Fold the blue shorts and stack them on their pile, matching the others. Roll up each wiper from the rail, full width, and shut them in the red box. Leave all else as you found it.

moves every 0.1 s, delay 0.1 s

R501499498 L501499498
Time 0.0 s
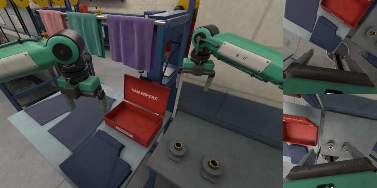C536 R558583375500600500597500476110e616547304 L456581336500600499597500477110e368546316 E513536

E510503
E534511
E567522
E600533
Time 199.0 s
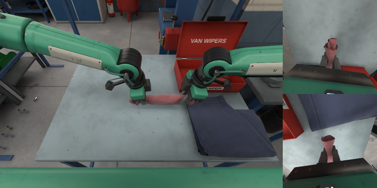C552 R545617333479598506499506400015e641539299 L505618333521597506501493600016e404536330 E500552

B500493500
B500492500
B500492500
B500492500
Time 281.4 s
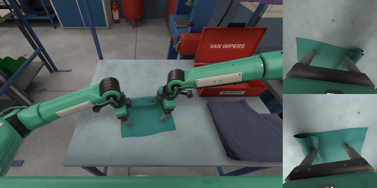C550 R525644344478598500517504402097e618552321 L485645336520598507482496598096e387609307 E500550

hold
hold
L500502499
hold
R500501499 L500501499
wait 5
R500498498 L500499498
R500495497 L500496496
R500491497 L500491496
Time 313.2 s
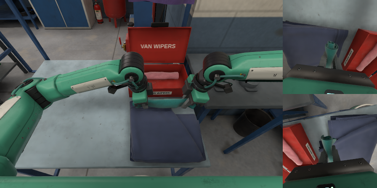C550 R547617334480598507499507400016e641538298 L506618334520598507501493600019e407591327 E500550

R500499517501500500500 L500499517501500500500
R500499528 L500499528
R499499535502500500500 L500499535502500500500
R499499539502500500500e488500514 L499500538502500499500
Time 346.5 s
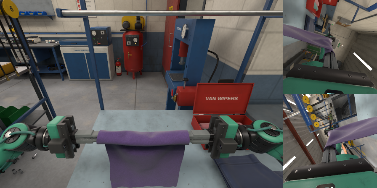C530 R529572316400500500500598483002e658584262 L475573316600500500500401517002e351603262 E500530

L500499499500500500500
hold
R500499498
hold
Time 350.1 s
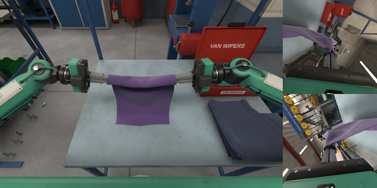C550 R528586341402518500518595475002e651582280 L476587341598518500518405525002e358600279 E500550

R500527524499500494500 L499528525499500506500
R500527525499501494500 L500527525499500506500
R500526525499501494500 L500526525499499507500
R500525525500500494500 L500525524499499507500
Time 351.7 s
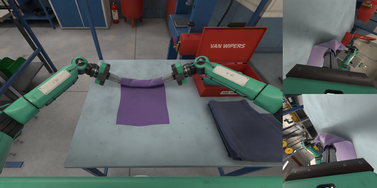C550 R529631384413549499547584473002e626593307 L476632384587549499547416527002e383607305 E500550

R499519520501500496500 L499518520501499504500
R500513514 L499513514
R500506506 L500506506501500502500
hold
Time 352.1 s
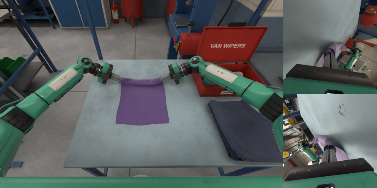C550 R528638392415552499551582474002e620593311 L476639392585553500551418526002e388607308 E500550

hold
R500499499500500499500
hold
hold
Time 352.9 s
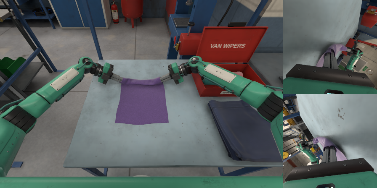C550 R528639392415553500551582474015e620593312 L476639392585553500551418526007e388607308 E500550

R501499499 L498499499500500500497
R503498499500500500497 L497498499
R506498499 L494498499500500500506
R508498498501500500506 L492498499
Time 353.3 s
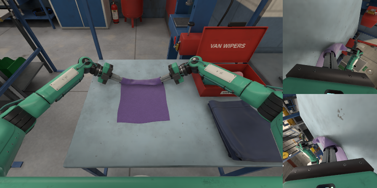C550 R529639392415553500551582474002e621593311 L475639392585553500551418526002e388607308 E500550

R510498498 L490498499
R510497499500500500497 L490498499500500500497
R510496499 L490496499
R510495499500500500506 L490495499500500500505
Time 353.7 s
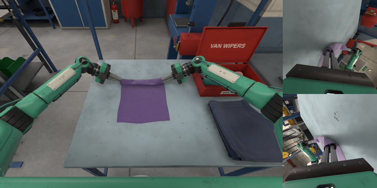C550 R533638392415553500551582474002e623592310 L471639392585553500551418526002e386606307 E500550

R510494499 L490493499
R511493499 L489493499
R510493499 L490493499
R508494499 L492494499
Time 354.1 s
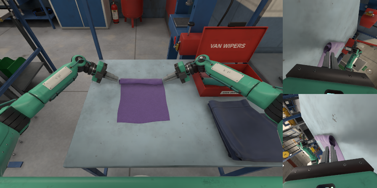C550 R538636392415553500551582474006e625591309 L466637392585553500551418526005e383605306 E500550

R504496499 L496495499
hold
R500498499
hold
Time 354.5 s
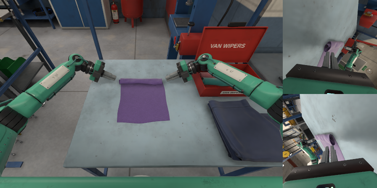C550 R539635392415553500551582474006e626591308 L465635392585553500551418526005e383605306 E500550

hold
hold
R500497502501500496540 L500497502501500503540
R500494506501499492540 L499494505501501508540
R499491510502498488540 L500491509502502512540e506478518
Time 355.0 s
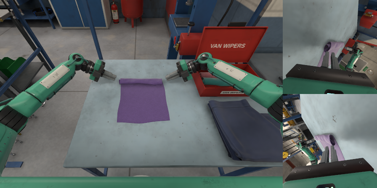C550 R539634393418558500556579475029e625588310 L465634394582557500556421525030e383602308 E500550

R499492512502497485527 L501491511502503516526e509475521
R497492512503497483500 L502491511502503517500e513476522
R497493512503498482500 L503493511502502518500
R496494511503498482500 L503495510503502518500
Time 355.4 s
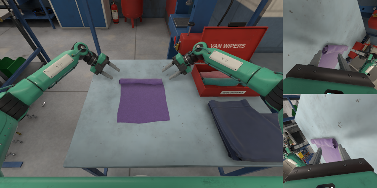C550 R539631399434575499574565480056e619579317 L465632399566575499574435520056e387593316 E500550

R495497510503497482500 L505497509503503518500
R494498508502497482500 L505498508503503517500
R493499507502497482500 L507499507502503517500
R491501506502496483500 L508501506502503517500
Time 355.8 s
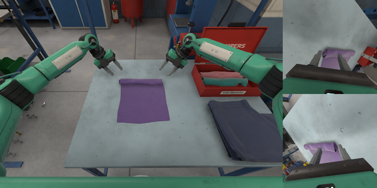C550 R536630403455590499589544485056e611571324 L468631403545589499588455514056e394585323 E500550

R488503505502495483500 L512503505502504517500
R485505505502495483500e463487516 L516506504501505518500
R482507504502495483500e459488516 L519507504501505517500
R479509503502495483500 L522509504501505517500
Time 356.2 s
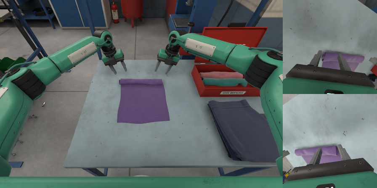C550 R530633406479598499597521493056e597565331 L474634405522598499597478507056e407579330 E500550

R477510502502495483500 L523511503501505517500
R480508501501496486500 L521509501501505514500
R485507500501497490500 L516507500501503510500
R492503499 L508503499501502505500
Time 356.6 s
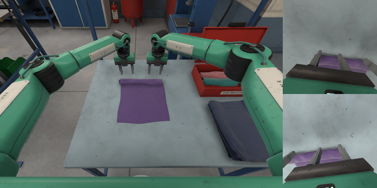C550 R522637407499600500600501499056e581563335 L482638406502600499600498501056e422576334 E500550

R497500499 L503500499
hold
hold
R500506498 L501506498500499500500
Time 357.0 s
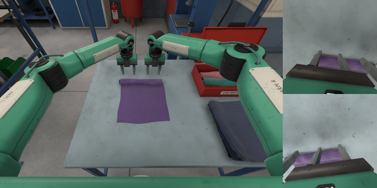C550 R522637407500600500600500499056e579563335 L483639406500600500600500499056e423576335 E500550

R500512497 L501513497
R500515495500500499500 L500516495
R500513492 L499513493
R500507489 L500507490
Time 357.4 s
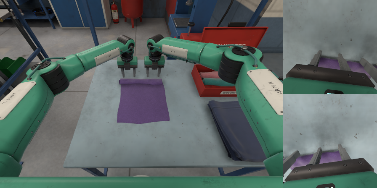C550 R521643405501600500600499499056e580566335 L483645405500600500600500500056e423579334 E500550

R500501488 L501500487
R500495485 L501494484
R500491481 L499491482
R501490479 L500491479
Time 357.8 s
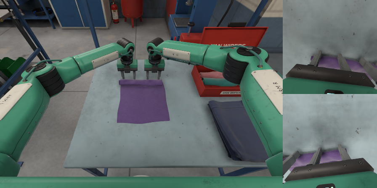C550 R521642399501600500600499499056e585565334 L483644399500600500600500500056e417579333 E500550

R501493477 L500493477
R501497472 L500496472
R500499468 L500498468
R500499470 L500499470
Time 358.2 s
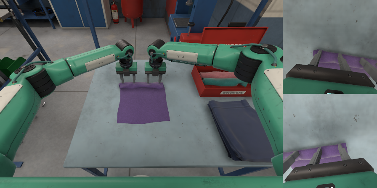C550 R521641388500600500600500499056e593562332 L483642388500600500600500500056e409580331 E500550

R500497478 L500498477
R500490489 L500491489
R500483499 L501483500
R500484511 L500484512
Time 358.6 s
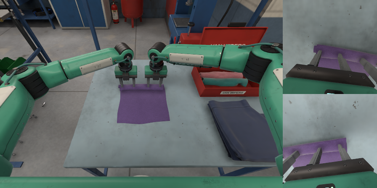C550 R521637383500600500600500499056e596560332 L483638383500600500600500500056e406579330 E500550

R500490520 L500490520
R500495526 L500496526
R499499527 L500499527
R500505524 L500505523
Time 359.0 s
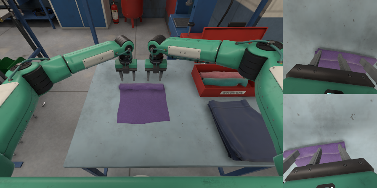C550 R521635394500600500600500499056e590560333 L483636393500600499600500500056e412577332 E500550

R500509518 L499509518
R500507510 L499507510
R500502503
hold
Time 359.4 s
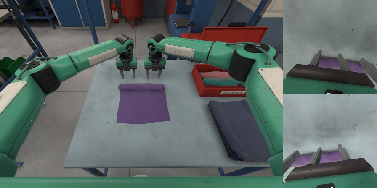C550 R521638399500600500600500499056e586563334 L483639398500600500600500500056e416577333 E500550

hold
R501504497 L501505496
R501510495500499501500e498504501 L502511494
R501513492 L501514491500501501500
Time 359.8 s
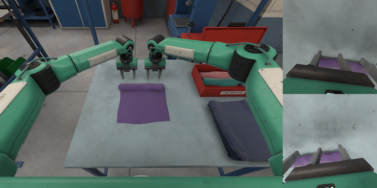C550 R522640398500600500600500500056e587563334 L483642397500600500600500500056e416578333 E500550

R500511490 L500512490
R500507489 L500507489
R500502488 L500501488
R500496485 L499495485
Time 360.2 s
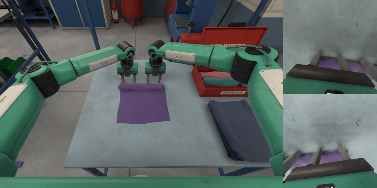C550 R522644394500600500600500500056e589564333 L483645393499600500600501499056e414580332 E500550

R500492481 L500491481
R501491478 L500491479
R501493476 L500493476
R501496472 L500496471500500500500
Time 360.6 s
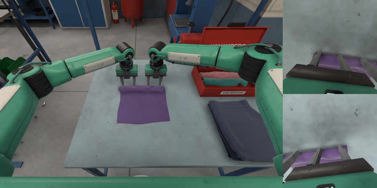C550 R522641386500600500600500500056e595562332 L483642385499600500600501499056e408580330 E500550

R500498468 L500498468
R500499470 L500499470
R500498477 L500498477
R500491487 L500491487
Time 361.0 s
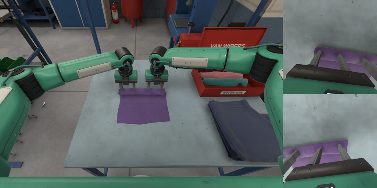C550 R522640374499600500600501500056e600561330 L483641373499600501600501499056e402580328 E500550

R500484497 L500485497
R500483510 L501484510
R500489520 L501490520
R500495525 L500495526
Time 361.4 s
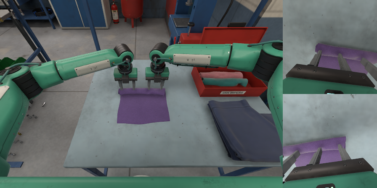C550 R522635378499600500600501500056e600558331 L483636377499600500600501499056e404578330 E500550

R500499526 L499499526
R499505524 L500504523
R499509519 L500509519
R500507510 L500507511
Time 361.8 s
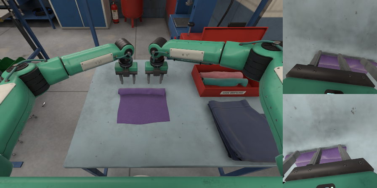C550 R522637388499600499600501500056e594561332 L483638387500600500600500499056e409577331 E500550

hold
R500499499
L500499498
hold
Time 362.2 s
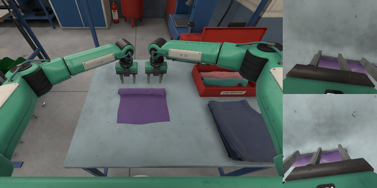C550 R522637389500600500600500500056e593561333 L483639388499600500600501499056e410578331 E500550

R500500499 L500501499
R501505496 L501504495
R501510493501501499500 L501509491e500510498
R501512491 L501512490
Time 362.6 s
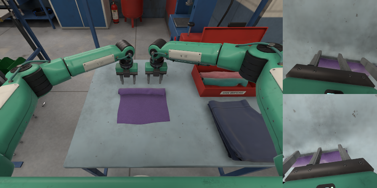C550 R522640388500600500600500500056e594562332 L484641386499600500600501499056e409579331 E500550

R500511491 L500512490500499499500
R501507490e502501499 L500507489
R501502488 L500501488
R500494485 L500494485
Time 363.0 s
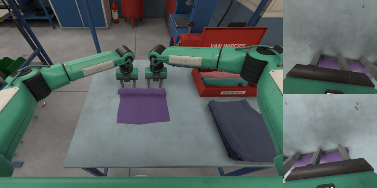C550 R522644384500600501600500500056e596563332 L484645382500600500600500500056e407582329 E500550

R500491481 L500491481
R500490479 L500489479
R500493476 L500491477
R501496471 L500495472
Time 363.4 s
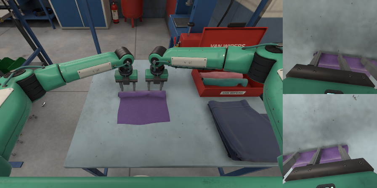C550 R522640375500600501600500499056e600560330 L484641374500600500600500500056e402581328 E500550

R501498468 L500499467
R501499470 L501500469
R500498477 L500498476
R500491486 L500492486
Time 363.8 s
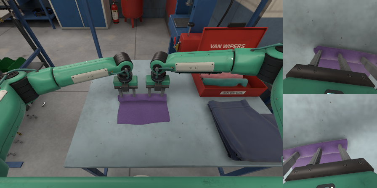C550 R522640364500600501600500499056e605559329 L484641362500600501600500500056e398582326 E500550

R500484496 L500486495
R500484509 L500485509
R500489519 L500489519
R499494525 L500494526
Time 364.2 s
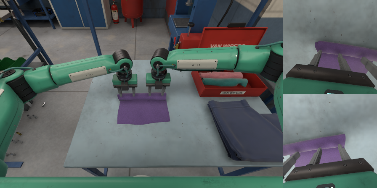C550 R522635367500600501600500499056e604557329 L484636365500600500600500500056e399579327 E500550

R499499526 L500499527
R500505524 L500505524
R500509519 L500509519
R500507511 L500507511
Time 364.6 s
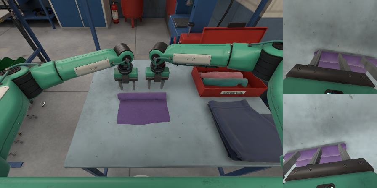C550 R522636377500600500600500499056e600559330 L484638375500600500600500500056e403579329 E500550

hold
R500499499 L500499499
Re498497501
hold
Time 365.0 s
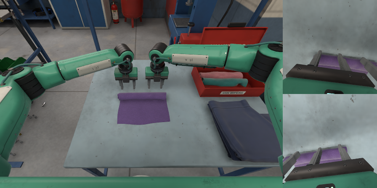C550 R522637378500600500600500499056e599558331 L484638376500600500600500500056e403579329 E500550

hold
hold
hold
R500506501 L500505501
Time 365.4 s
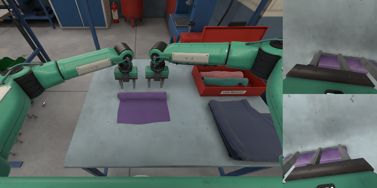C550 R522636378500600501600500499056e599557331 L484637376500600500600500500056e403579329 E500550

R500513503500499500500 L500512502
R501516500 L500515499500500501500
R501513494 L500513494
R500507490 L500507490
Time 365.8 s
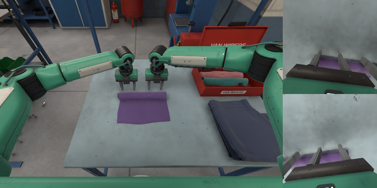C550 R522642378500600500600500500056e598560331 L484643376499600500600501500056e404581328 E500550

R500501488 L500501488
R500495485 L500495485
R501491482 L500491482
R501491479 L500490479
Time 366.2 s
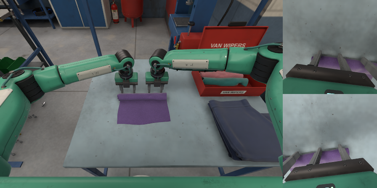C550 R522641372500600501600500500056e601560330 L484642370500600500600500500056e401581327 E500550

R501493476 L500492476
R500496470 L500496470
R500498465 L500499466
R501500467 L501500468
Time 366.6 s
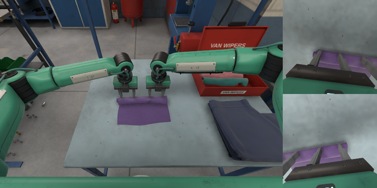C550 R522639360500600501600500500056e606558328 L484640359500600500600500500056e397582326 E500550

R501498474 L501498474
R500491484499500500500 L500491484
R500484495 L500485495
R500483509 L500484509
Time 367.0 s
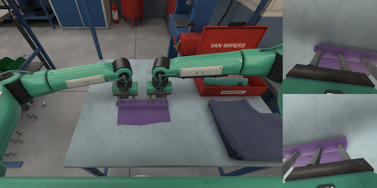C550 R522636354500600500600500500056e608557327 L484637352500600500600500500056e395581325 E500550

R500488521 L500489520
R499494528e489496505 L500494527
R499499529 L500499529
R499504526 L499504526
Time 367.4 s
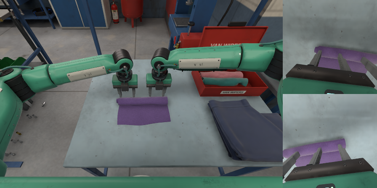C550 R522633364500600500600500500056e605555328 L484635362499600500600501500056e398579327 E500550

R500509521 L499509521
R500507512 L500507512
hold
R500499499 L500499499
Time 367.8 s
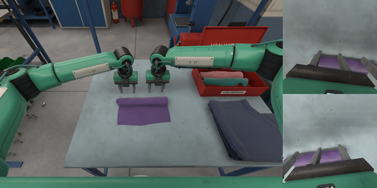C550 R522636370500600500600500500056e602557329 L484638368499600500600501500056e400579327 E500550

hold
R500499499500500500460 L499499499500499500460
R501499500500504501500 L499499500500496499500
R503499500500508501500 L498499500500492499500
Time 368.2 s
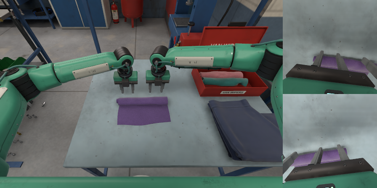C550 R522636370500600500600500498028e603557329 L483638368500600500600500503022e400579327 E500550

R505499500499513502500 L496499500500487498500
R505499500499517502500 L495499500499483497500
R506499501499520502500 L495499501499481497500
R505499501499520502500 L496498501499481497500
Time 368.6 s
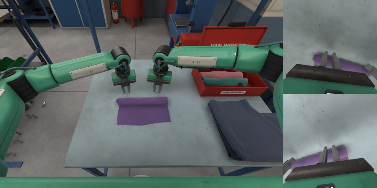C550 R525636371497600499597503475016e606558328 L482638369503600499597497525016e398581326 E500550

R504499501499520503500 L496499500499481497500
R503499500499520503500 L496499500499480497500
R503499500499519502500 L497499500499480497500
R502499500499519502500 L498499501499481498500
